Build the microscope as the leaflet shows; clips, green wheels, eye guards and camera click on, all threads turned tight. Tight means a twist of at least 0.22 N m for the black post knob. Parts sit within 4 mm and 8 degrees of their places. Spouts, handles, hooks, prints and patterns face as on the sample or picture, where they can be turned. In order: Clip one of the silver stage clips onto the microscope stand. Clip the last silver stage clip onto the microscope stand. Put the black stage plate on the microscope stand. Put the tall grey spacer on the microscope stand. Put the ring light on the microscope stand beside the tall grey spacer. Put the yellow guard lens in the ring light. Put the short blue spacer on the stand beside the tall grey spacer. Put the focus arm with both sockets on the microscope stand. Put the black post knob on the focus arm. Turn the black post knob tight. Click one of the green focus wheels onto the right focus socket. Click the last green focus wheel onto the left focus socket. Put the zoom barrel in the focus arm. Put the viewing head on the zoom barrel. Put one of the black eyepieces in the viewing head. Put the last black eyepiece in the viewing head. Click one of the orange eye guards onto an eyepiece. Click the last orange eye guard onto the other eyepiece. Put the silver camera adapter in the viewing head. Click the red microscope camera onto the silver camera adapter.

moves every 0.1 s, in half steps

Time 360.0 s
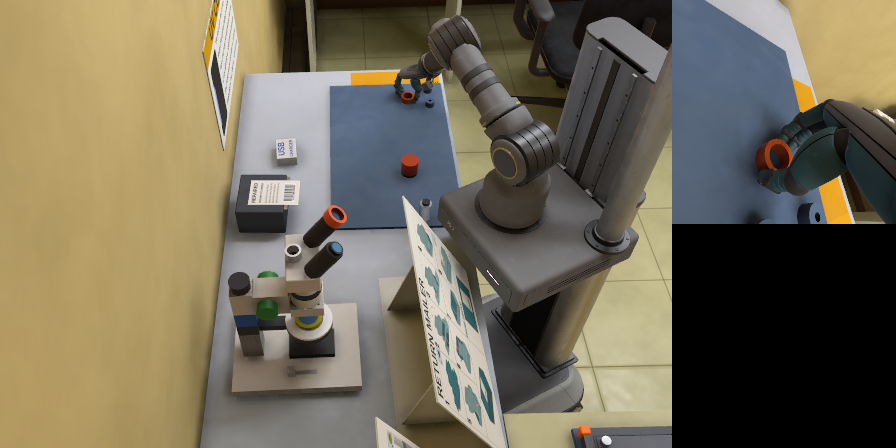C550 R541798617500600500422500563029t512518605i517560605m503559605e555703542

Ri500490498e559474516
Rm501495499e558478514
Re554484514
Rt502515497
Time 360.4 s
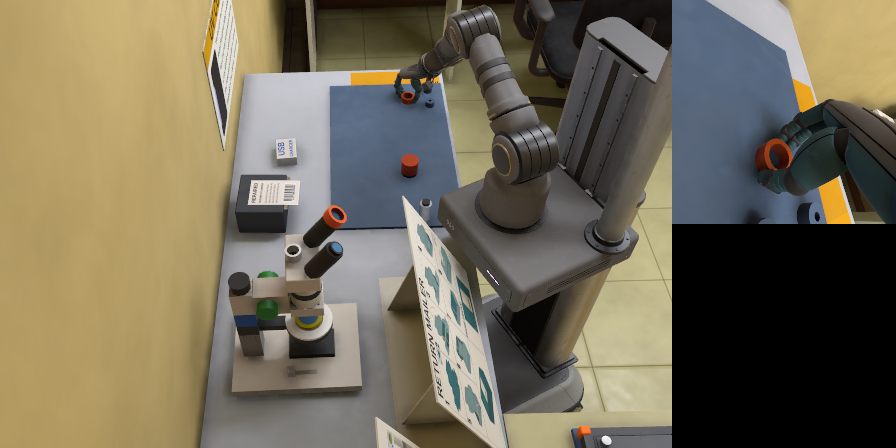C550 R541798617500600500422500563029t512518604i518560605m504559605e565699545

Re520496505
Rt502516496i499489497
Rm500495498
hold
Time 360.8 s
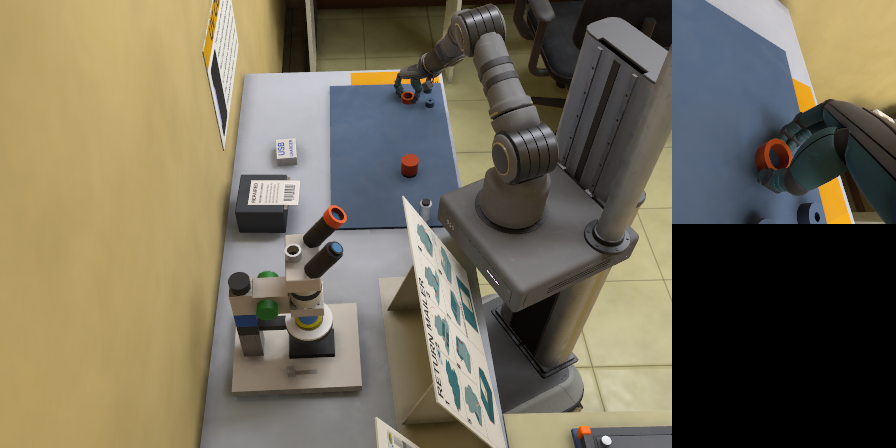C550 R541798617500600500422500563029t513518604i518560605m504559605e568698545

hold
R498482499
R495466497
R475454486499496498500
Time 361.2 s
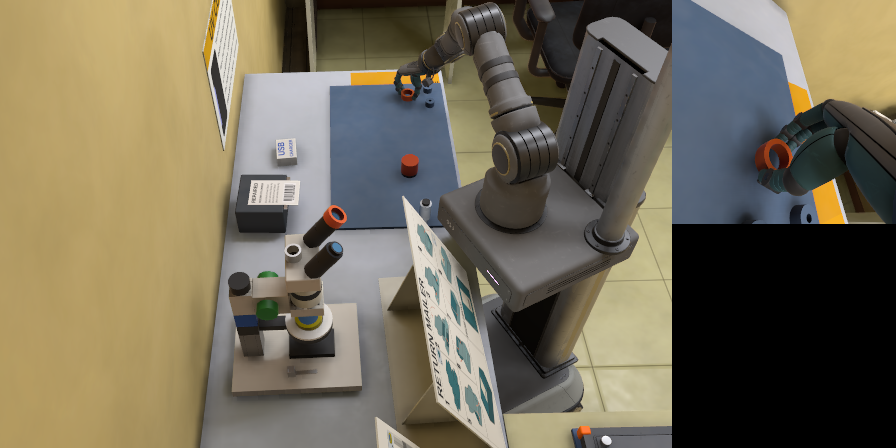C550 R541796617500600500422500563029t513518604i517559605m504559605e567697544

R454456470495490497500
R424456451493484496500
R407456437490482495500
R399456425492480494500
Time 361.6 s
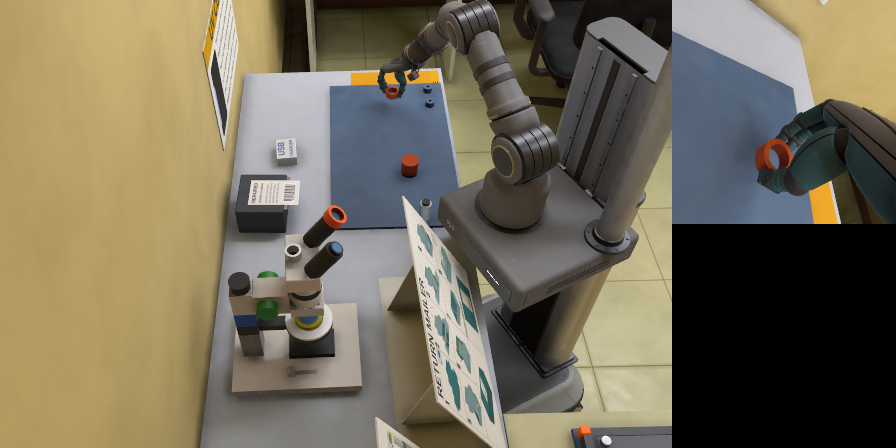C550 R528787609503600496417504555029t513518604i517559605m504559605e562691538

R400456419491480492500
R404454413493480491500
R406454411493480491500
R411454407495480491500
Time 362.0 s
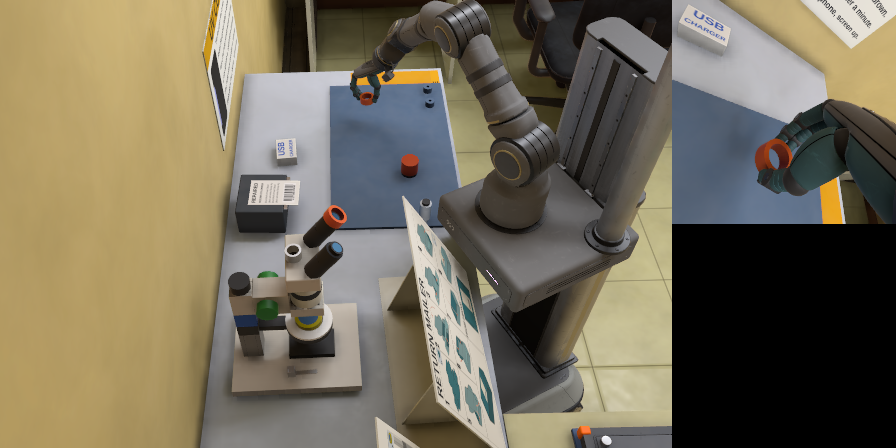C550 R511779593508599493411511544029t513518604i517559605m504559605e555686528

R415454406495480491500
R419452400497480490500
R423452397499480490500
R428450394501480489500
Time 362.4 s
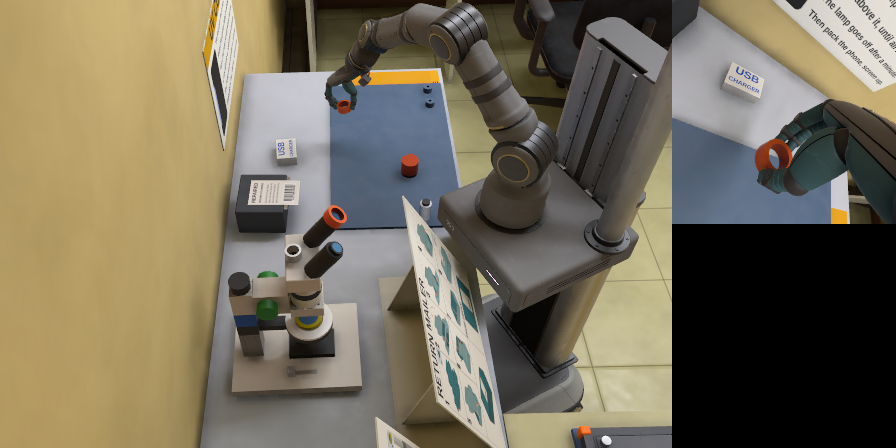C550 R497770575515599493407517533029t513518604i517559605m504559605e551681517

R434450392502480491500
R439450389504480491500
R443448387506480492500
R448448384507480494500
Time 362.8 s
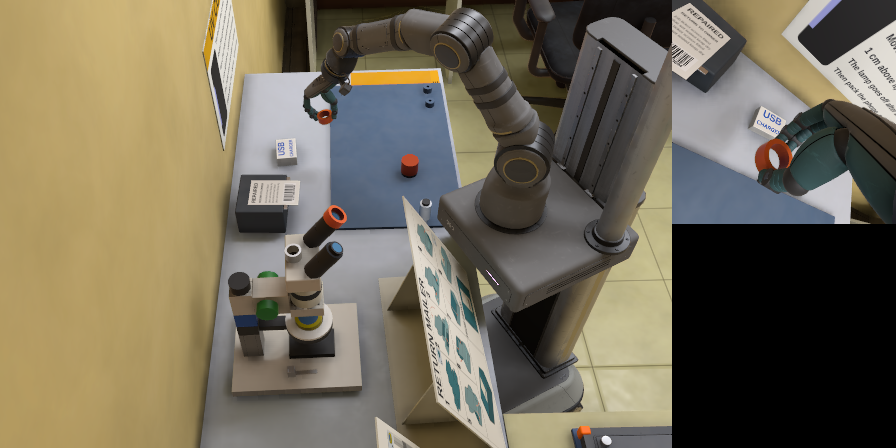C550 R487762558521598498405521523029t513518604i517559605m504559605e551676505

R452446383509482495500
R457444381509482495500
R462444382512482497500
R468442380512480499500
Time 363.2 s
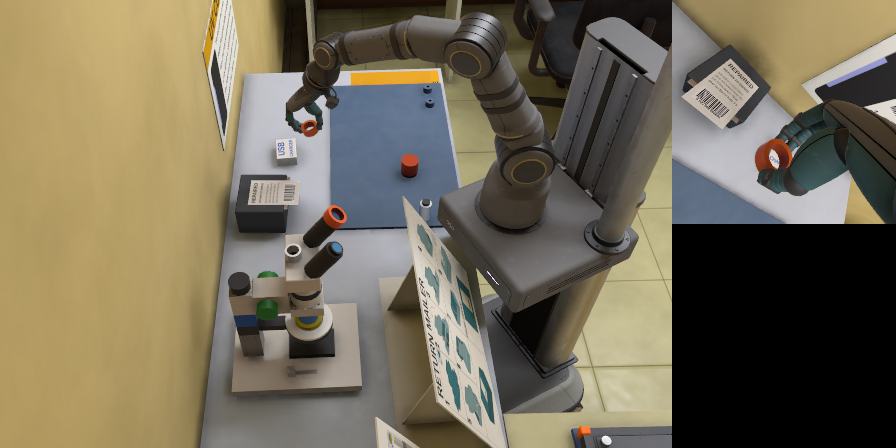C550 R479751535523597507403522512029t513518604i517559605m504559605e555672495

R472440381513480502500
R476438380514480504500
R480440379512482507500
R486438379513482509500
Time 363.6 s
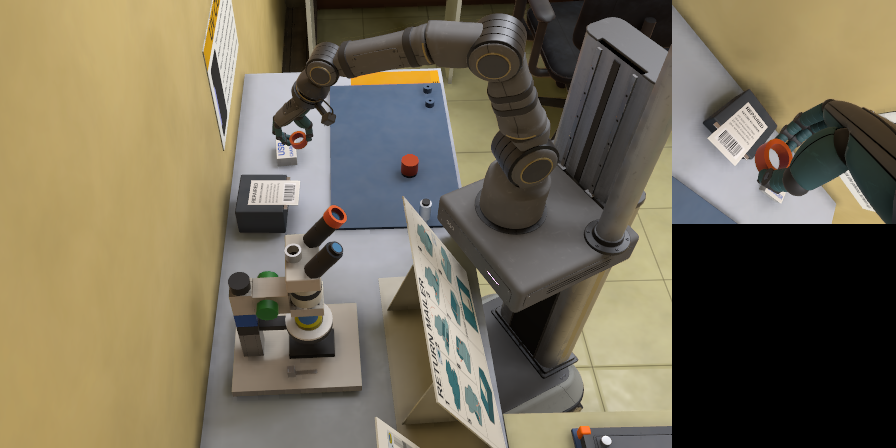C550 R474740513519597518402519502029t513518604i517559605m504559605e563668489

R490438380512482511500
R495434381513480515500
R499434382511480518500t500517496
R505434382509480518500
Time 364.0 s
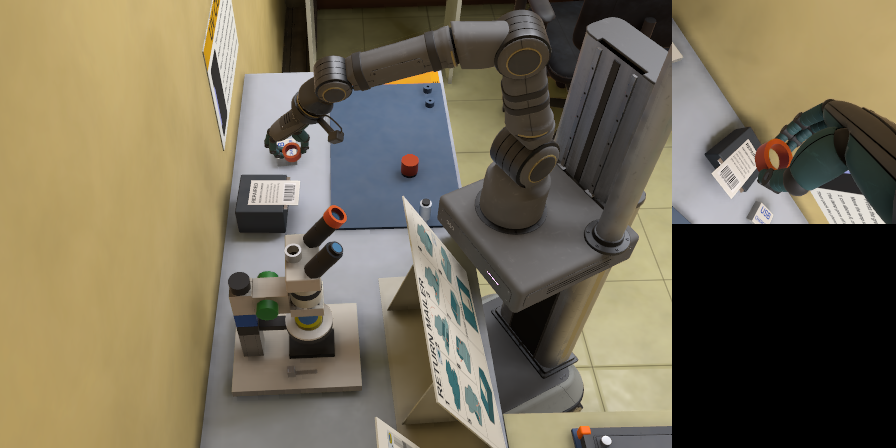C550 R473728492507596528401509491029t513518604i517559605m504559605e572666487

R510434383508482521500
R514434383506480521500
R517432385503480524500
R522430388501478525500
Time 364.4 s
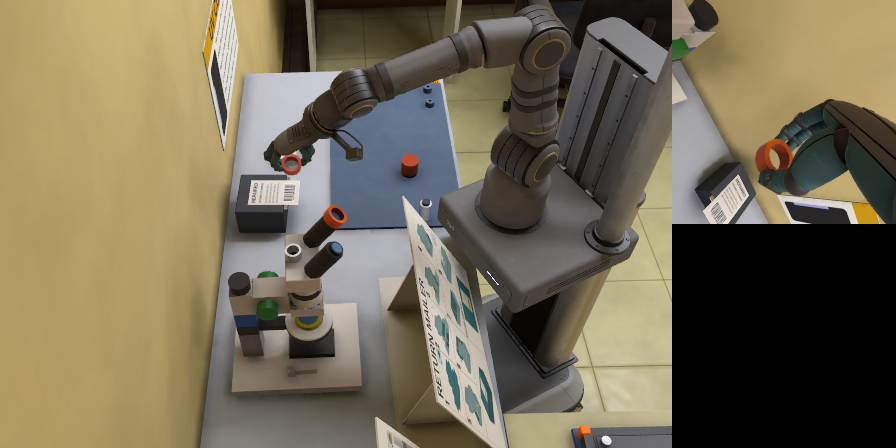C550 R475716471490595531402496479029t512518604i517559605m504559605e579664489

R527428390499478525500
R532428393497478526500
R534428394495478524500
R540432395493478525500
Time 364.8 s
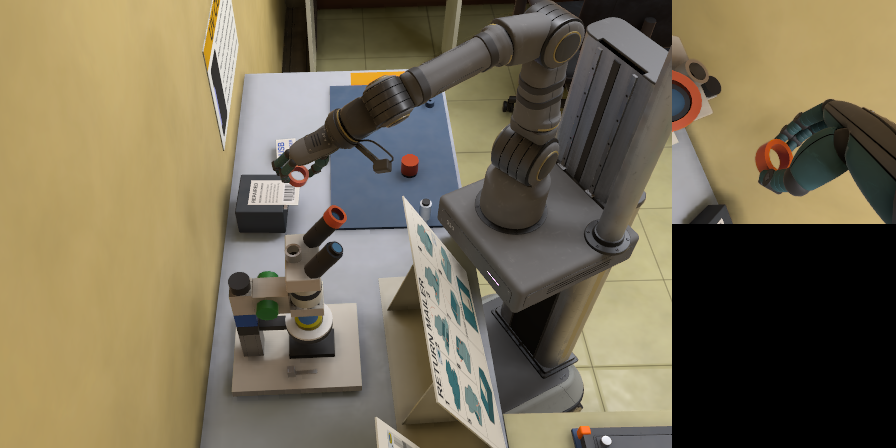C550 R481703451471592526408480466029t512518604i517559605m504559605e584664492

R547436395491476526500
R557450394487474527500
R562466397485472527500t503516496i500489498m500495499
R566500404484472525500
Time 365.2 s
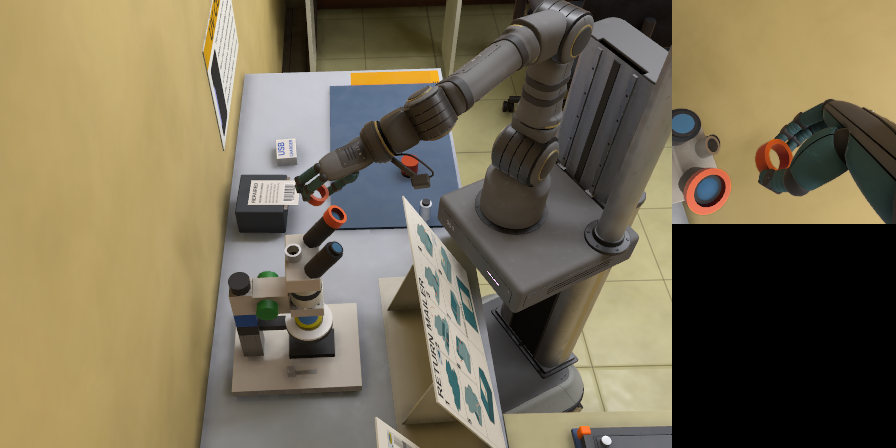C550 R491695432452587513419462454029t512518604i518560605m503559605e589664494

R565528415484474523500e520502519
R558550433486480517500
R544554452489484512500
R521546473493490506500
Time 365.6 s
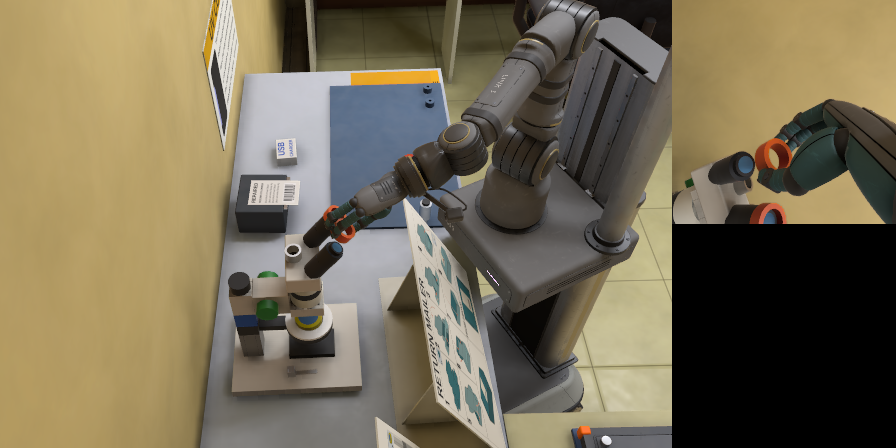C550 R500702420442582500430451448029t513518604i518560606m503559605e592664497

R501536487
R491522496
hold
hold
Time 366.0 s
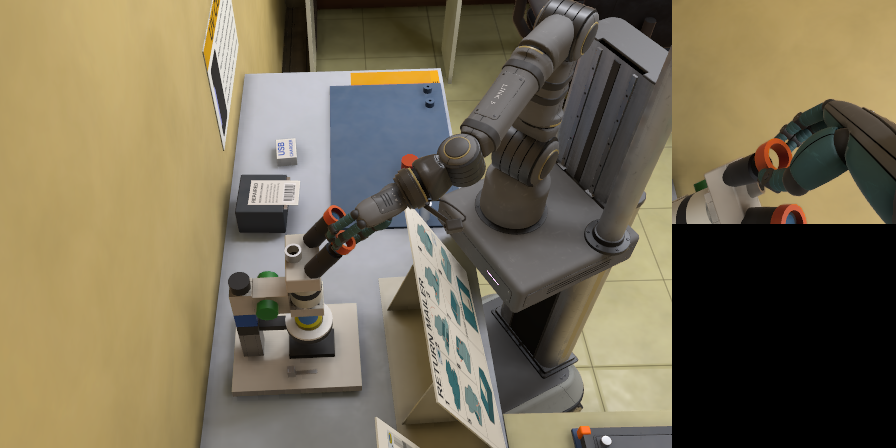C550 R500706419442581499431450448029t513518604i518560606m503559605e591664496

hold
hold
hold
hold
R497500503
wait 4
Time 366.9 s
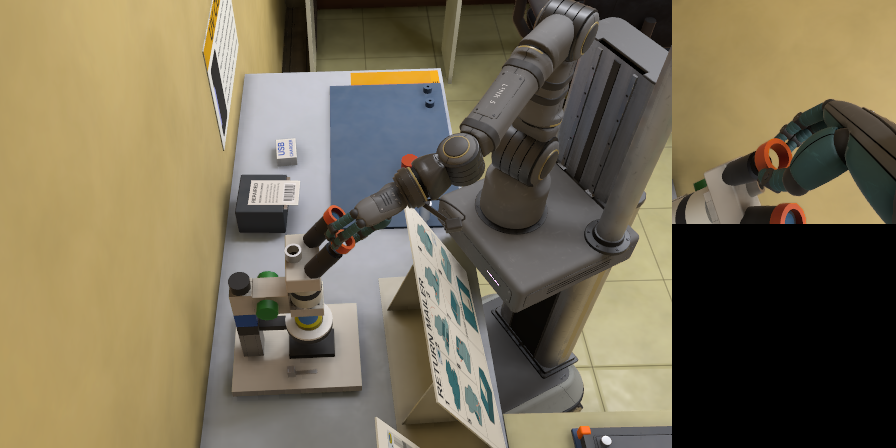C550 R500706419442581499431450448029t513518604i518560606m503559605e591664496

R498502499502502501500
R495504497507506504500
R495508497510508505500t500516496
R495510497510508505500
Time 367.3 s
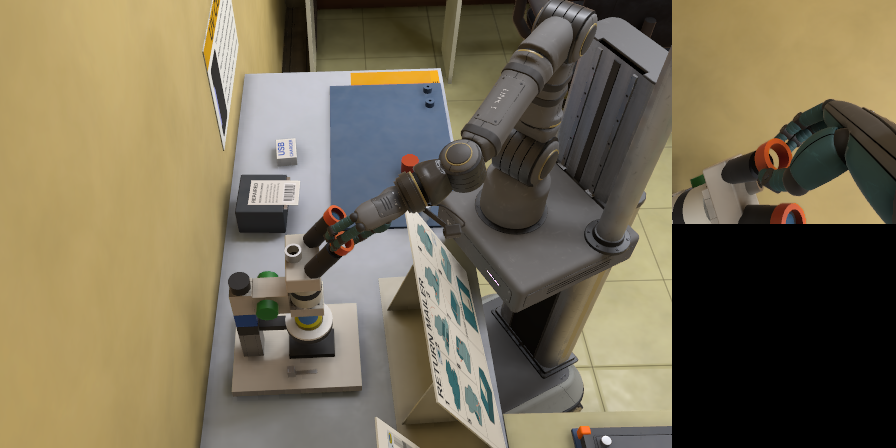C550 R499707419440580504430451448029t513518604i518560606m503559605e590664494

R494510500507506502500
R492508500504502501500
R493506504
R494502508
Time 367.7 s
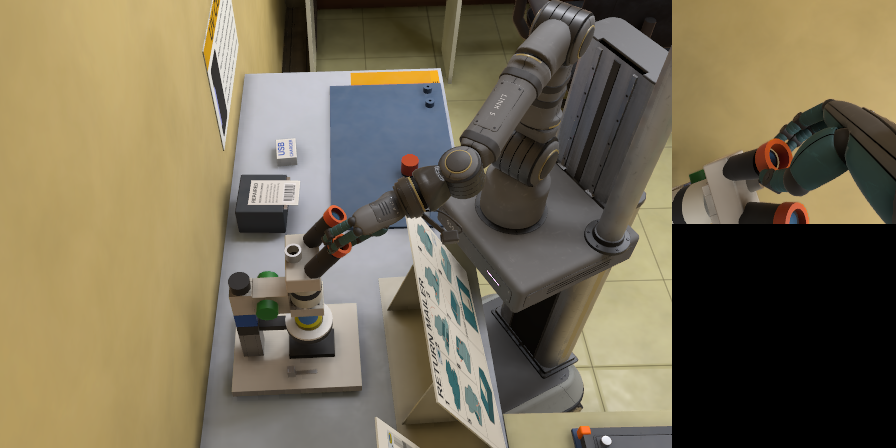C550 R498708419440579507430451448029t512518604i518560606m503559605e589664493

R496500507493496498500
R496500507488492495500
R493500506484490494500
R493502506486490494500
